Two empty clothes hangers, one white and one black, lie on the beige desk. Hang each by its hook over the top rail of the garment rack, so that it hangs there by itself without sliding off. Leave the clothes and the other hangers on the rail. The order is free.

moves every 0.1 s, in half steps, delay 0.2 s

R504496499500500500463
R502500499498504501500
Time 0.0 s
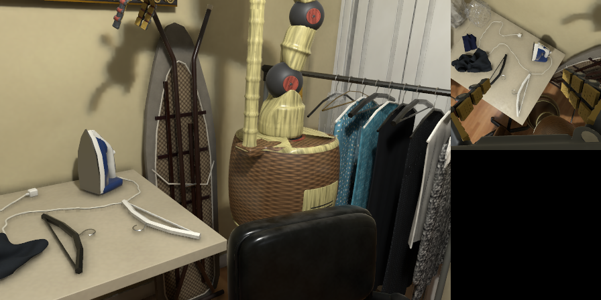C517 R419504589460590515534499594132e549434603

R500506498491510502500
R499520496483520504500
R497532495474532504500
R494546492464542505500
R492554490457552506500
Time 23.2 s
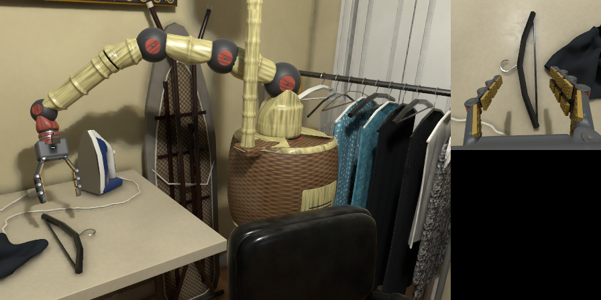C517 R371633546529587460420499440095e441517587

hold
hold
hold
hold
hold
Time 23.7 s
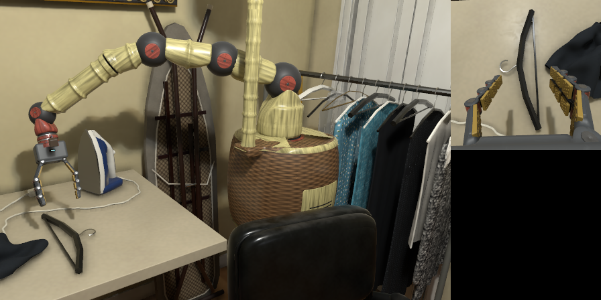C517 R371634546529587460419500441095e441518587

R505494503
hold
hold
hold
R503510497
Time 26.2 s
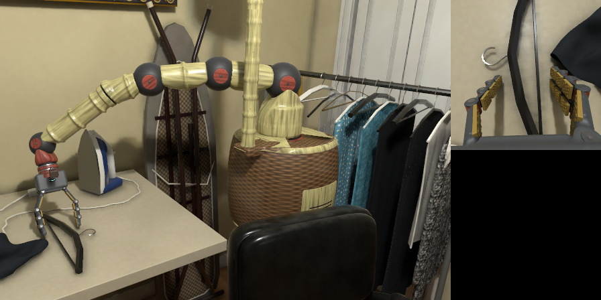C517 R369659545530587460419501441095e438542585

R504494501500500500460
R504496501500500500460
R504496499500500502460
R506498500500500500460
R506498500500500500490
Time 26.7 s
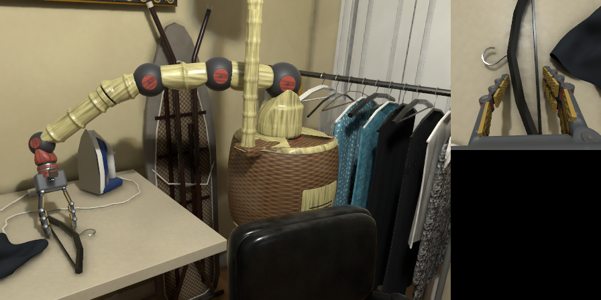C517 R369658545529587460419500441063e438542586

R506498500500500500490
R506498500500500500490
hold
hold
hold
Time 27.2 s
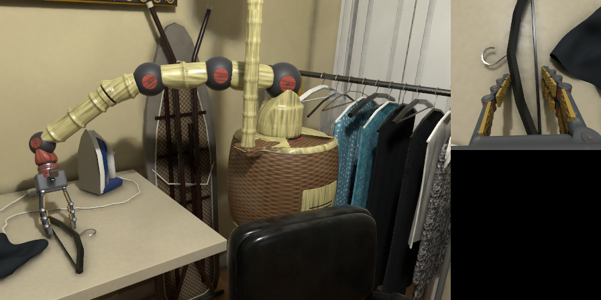C517 R369658545529587460419500441062e438542586

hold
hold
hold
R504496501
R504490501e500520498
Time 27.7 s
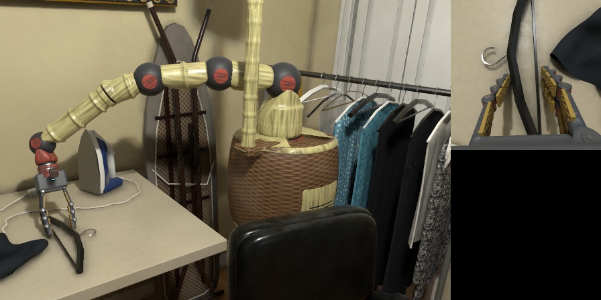C517 R369658545529587460419500441062e438542586

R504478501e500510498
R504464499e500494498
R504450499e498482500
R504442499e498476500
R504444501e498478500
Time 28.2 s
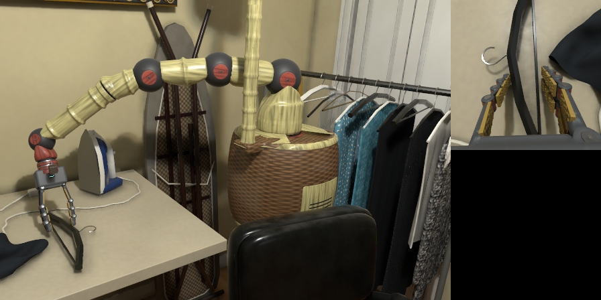C517 R369653545530587460419500441063e438536586

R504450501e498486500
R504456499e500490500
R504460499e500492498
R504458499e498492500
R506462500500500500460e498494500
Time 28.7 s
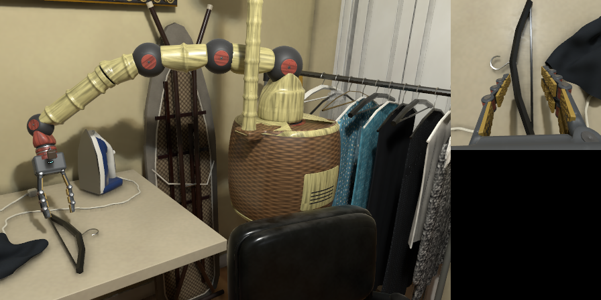C517 R369641545529587460419500441057e438524586

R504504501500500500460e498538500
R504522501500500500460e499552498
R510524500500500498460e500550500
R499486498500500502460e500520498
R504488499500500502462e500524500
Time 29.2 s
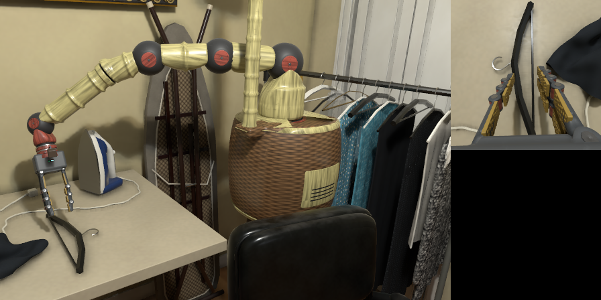C517 R369642545530587460419501441038e438524586

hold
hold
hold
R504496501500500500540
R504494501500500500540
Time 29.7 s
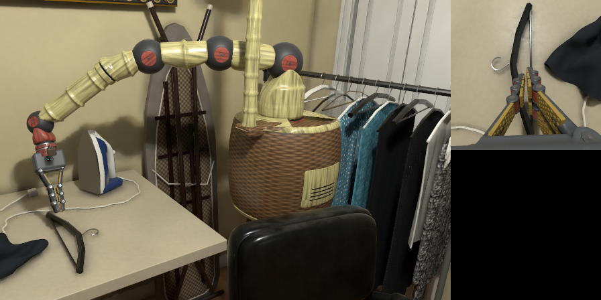C517 R369641545529587460419500441000e438524586

R506494501500500500540
R506496500500500500540
R504496499500500500540
R504496499500500500540
R504494499500500500540
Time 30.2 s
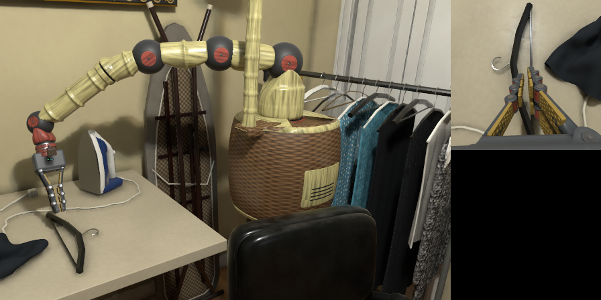C517 R369641545530587460419501441015e438524586

R506494500500500500540
R504494501500500502540
R504496501500500502540
R504496501500500500540
R504496499500500500535
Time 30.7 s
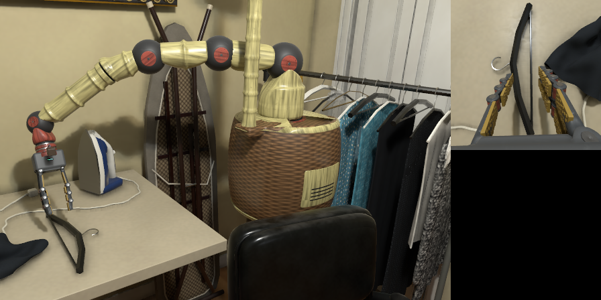C517 R369641545529587460419500441060e438523586

hold
hold
hold
hold
hold
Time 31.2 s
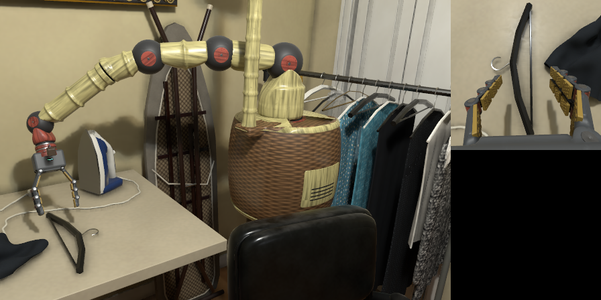C517 R369641545530587460419500441095e438524586

R508504502501502502500
R511516505505502503500
R515536506507504506500
R515554506509504506500
R513560505507504506500
R507556504
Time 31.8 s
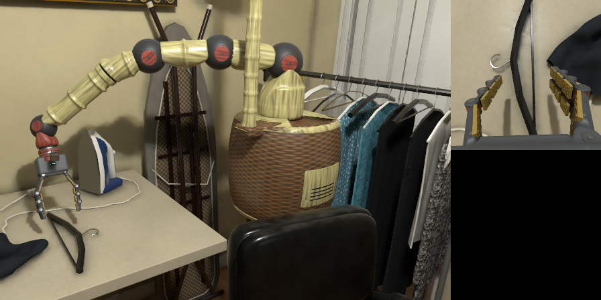C517 R371648546526589463418500443095e438524585

R505540503
R506528501
R502510500
hold
hold
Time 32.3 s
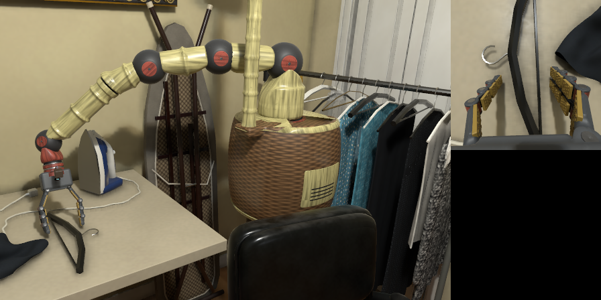C517 R372659546525590464418500443095e439532585

hold
hold
R504496499
hold
R507496498
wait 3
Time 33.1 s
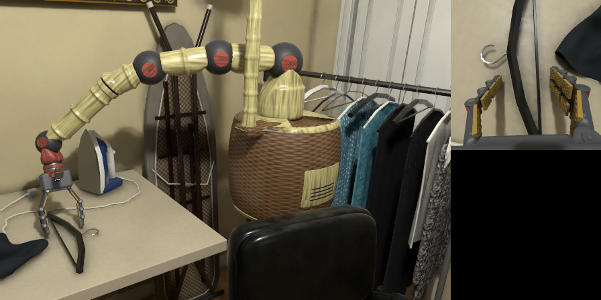C517 R372659546524590464417500444095e439532584

R504494501500500500460
R504494501500500500460
R504494501500500500460
hold
R504496499500500502460
R504496499500500502460
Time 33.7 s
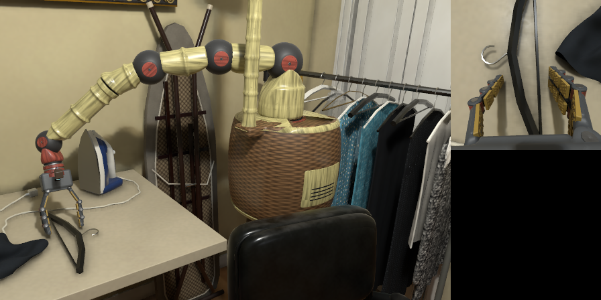C517 R372659546525590464417500443081e439532584

R504496499500500500460
R504496499502500500460
R504498499502500500490
R504498501500500500490
R504498501500500500490
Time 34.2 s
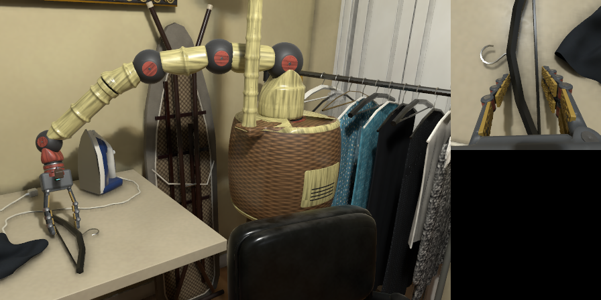C517 R372659546524590464417500443063e439531584

hold
hold
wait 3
R506496500
R506488500
R504474499e500504500
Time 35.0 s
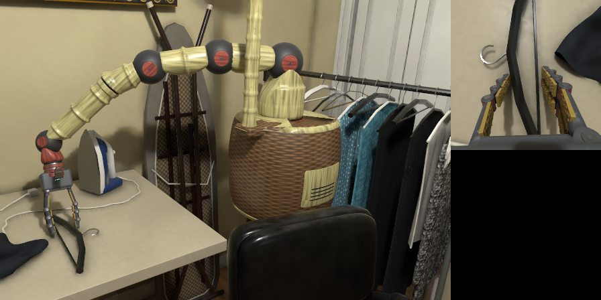C517 R372659546524590464418500443062e439531584

R502458500e500490500
R502444500e500478500
R506440501e500472500
R504440499e500474500
R504450499e500484500
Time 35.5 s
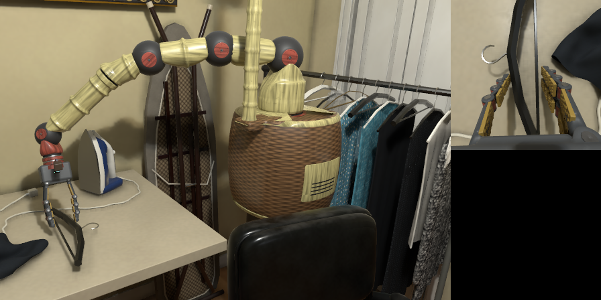C517 R372649546524590465417500444061e439521584

R504456499e500490498
R504456501e500488500
R502454500e500486500
R506458501e500490500
R506456500e500488498
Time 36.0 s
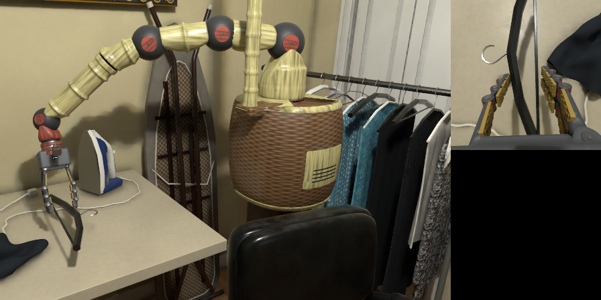C517 R372638546524590465417500444061e439510584

R504454499e500486498
R502456499e499490498
R504466499e498500500
R504472501e500504500
R506472501e500506500
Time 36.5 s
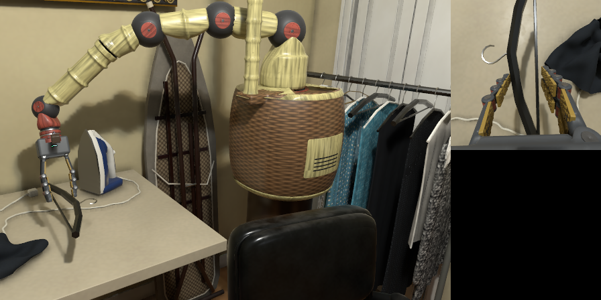C517 R372629546524590465417500443061e439501584

R504470501e500502500
R504474499e499506498
R506486500e499518498
Re500526498
hold
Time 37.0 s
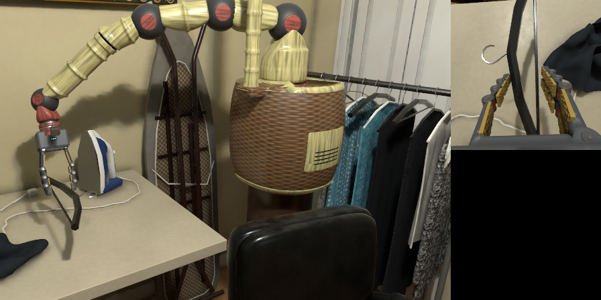C517 R372624546524590465418500443061e439496584

Re500528500
hold
hold
R507492504499506498500
R514490510499512496500
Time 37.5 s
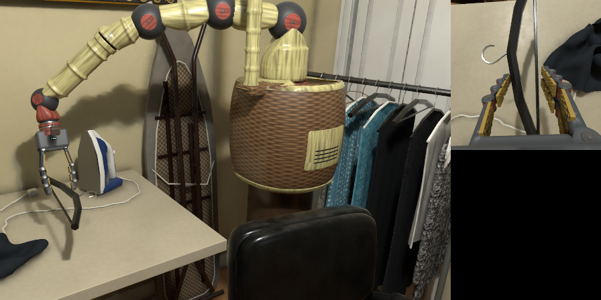C517 R372624546524590465418500443061e439497584

R523484522500524492500
R533476533499538487500
R545470544498550483500
R555466553499558479500
R560464556501562478500
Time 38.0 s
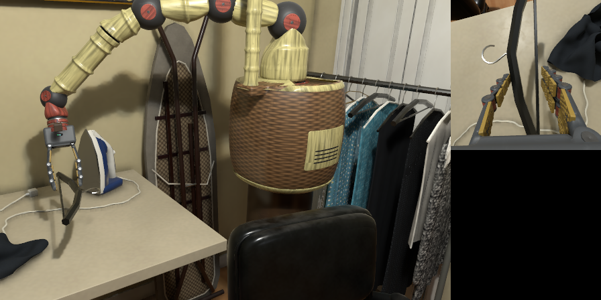C517 R378621553521588458406507467061e439485590

R562462559501564478500
R565462560501564478500
R567462560502564476500
R571462561502562476500
R573460564502562476500
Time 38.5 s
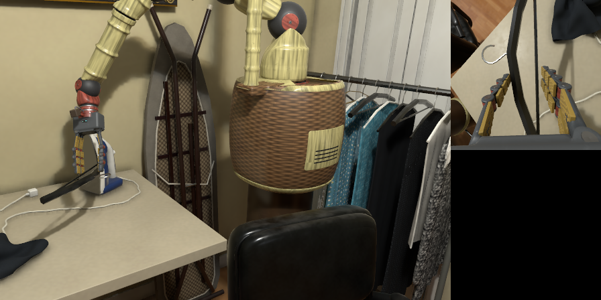C517 R393612567510586449406525523061e444464602

R577460565500562475500
R579460565500562473500
R583462564499562473500
R585462565499562473500
R588462567498562475500
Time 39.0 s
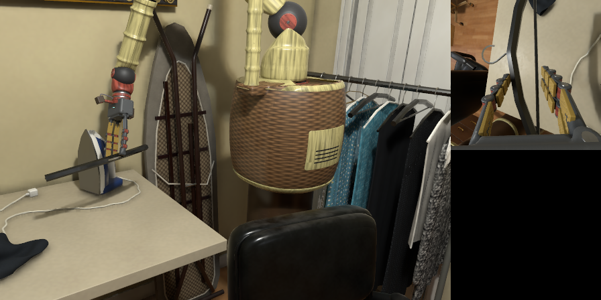C517 R412603584499585447440542568061e454447615

R588462567498562475500
R593464567496562474500
R593466567496562476500
R593466567494564476500
R595466567493564478500
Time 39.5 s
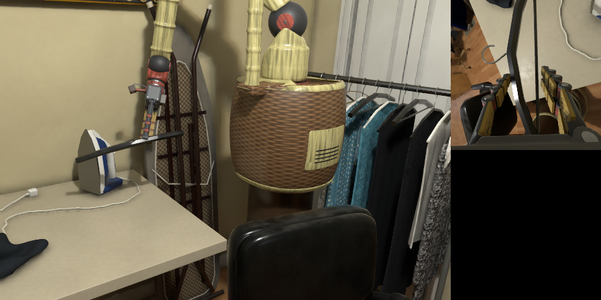C517 R435594601488585448496552585061e467434629

R594468569493564480500
R596470567493564480500
R595472567492564482500
R595474567492564484500
R592476568493564486500
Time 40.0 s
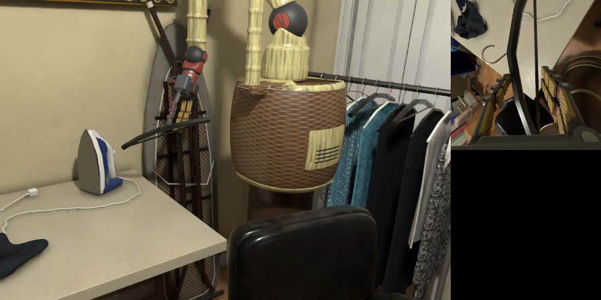C517 R458587618474585453551553568061e486424645

R592476568493566486500
R590476570495566488500
R590476570494568490500
R588476576498568493500
R588476578499568496500
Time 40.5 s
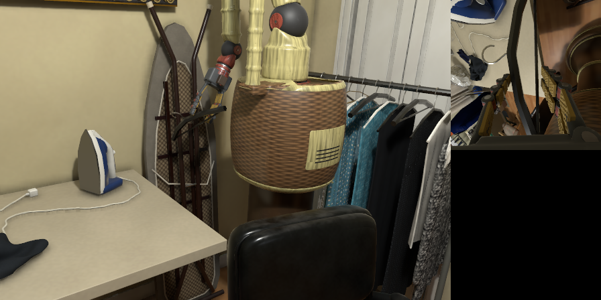C517 R481581635459585468584549523061e510417657

R584474583500566500500e610480521
R583474587501566502500e608480513
R582472591505568505500e607482500
R582468593506568508500
R582462593507568512500
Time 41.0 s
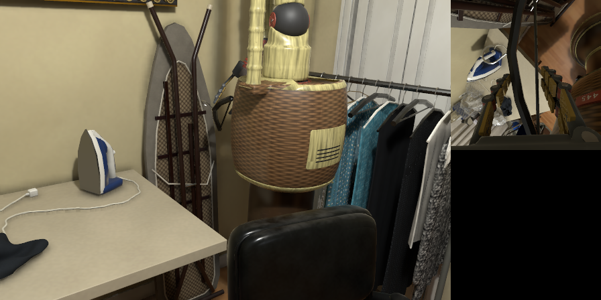C517 R503575656447584496581550471061e539412661

R581460595511566515500
R580456592512564519500
R579450590515562522500
R579442588516562525500
R576438583518560527500
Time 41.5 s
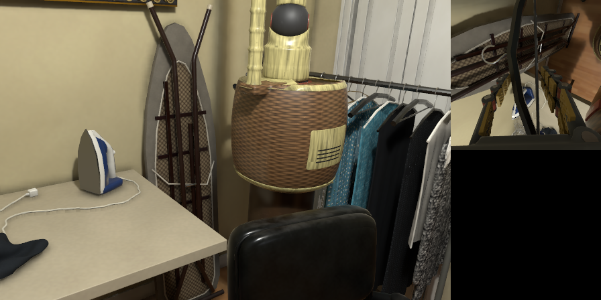C517 R523565678443575534545563437061e563409655

R571434578521556530500
R566434574523550533500
R561442569523544533500
R554452563521536530500
R548468557519526523500
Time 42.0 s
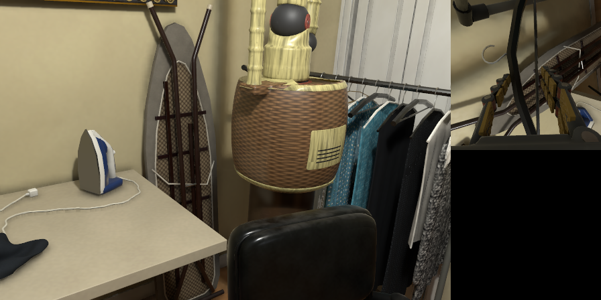C517 R541550698451552570496578438061e575410650

R545480552513516516500
R537494542508508508500
R531500534
R521502522502502500500
R514502512
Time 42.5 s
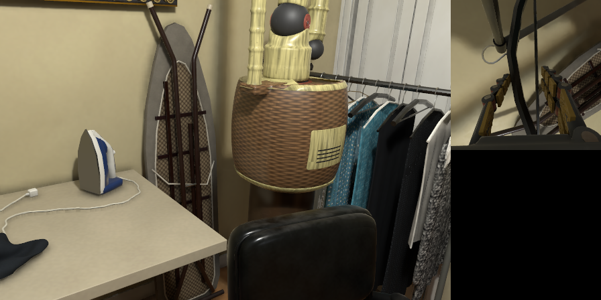C517 R551547710455539580478582448061e582415654

R505500503
hold
hold
hold
hold
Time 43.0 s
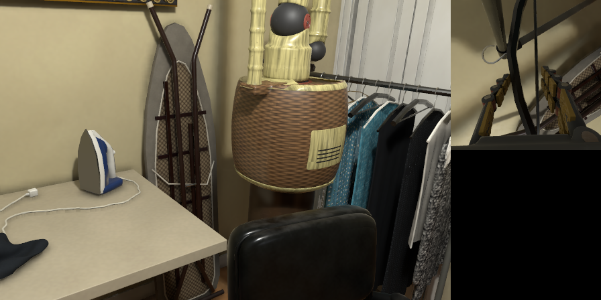C517 R553548713456539581477582448061e583416655

R499496496
R497496495
R495496495
hold
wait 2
R504500501502500500500
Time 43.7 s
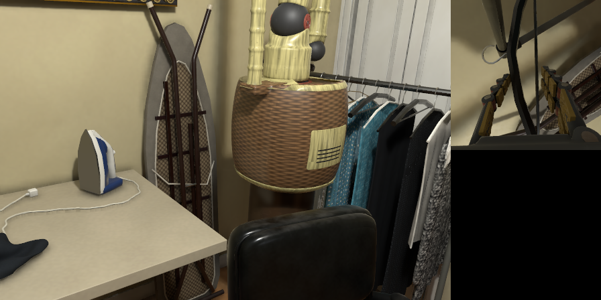C517 R552548712456539581477582448061e583416655

R508502508
R511504513
R513506514
R514508512
R514508512
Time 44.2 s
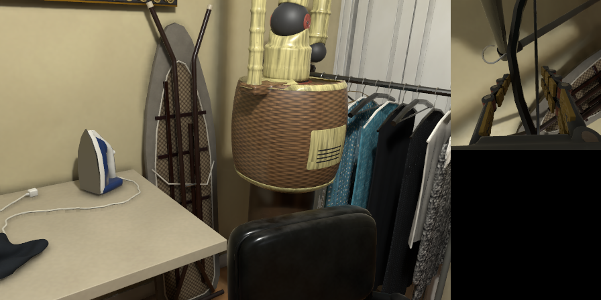C517 R555549715456539581477582448061e584418657

R512508509
R511510507
R508512502
R504514499
R503516495
